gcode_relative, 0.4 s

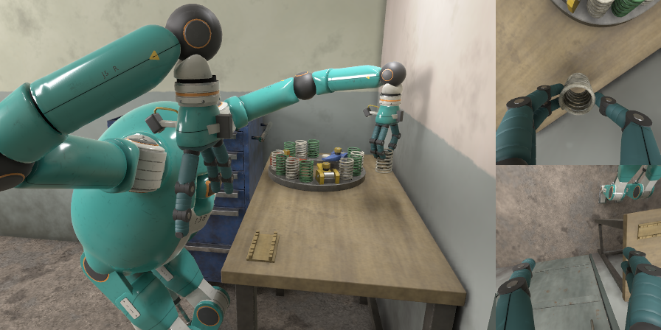R 328 -418 1069, 0 0 -100, 0 100 0, 126, tips 0 -75 146, 12 74 147, -12 74 147. L 626 280 970, 1 0 -100, 58 82 1, 41, tips 0 29 145, 12 -29 147, -12 -29 146. Base. Camera 535 -867 1287, -28 91 -31, 96 29 -2

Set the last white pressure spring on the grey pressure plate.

T2 G91 G1 X-52.6 Y98.0 Z9.5 A0.0 B0.2 C9.4 S26.0
T2 M100 (thumb) 0.0 1.0 0.0
T2 M100 (index) 0.0 -1.0 0.2
T2 M100 (middle) 0.0 -1.1 0.0
